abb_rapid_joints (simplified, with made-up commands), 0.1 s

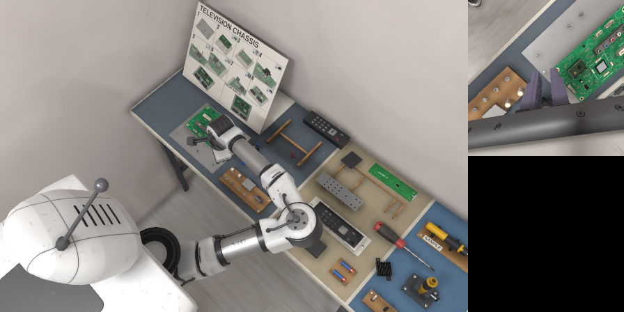R joints 40 104 -88 124 -76 68 -70, 606 214 81, 0 27 -96, 45 86 25, 15. Torso joints 543. Base. Camera 245 -395 1282, 28 41 -87, 70 -71 -10
MoveAbsJ [40.4,104.1,-88.4,124.2,-75.7,67.6,-70.2], v10, fine, tool0;
g_MoveTo 14.6;
Set_torso [542.8];
Set_base [0.0,0.0,0.0];

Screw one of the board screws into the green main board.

MoveAbsJ [40.0,106.6,-89.2,126.1,-75.3,75.0,-84.6], v200, fine, tool0;
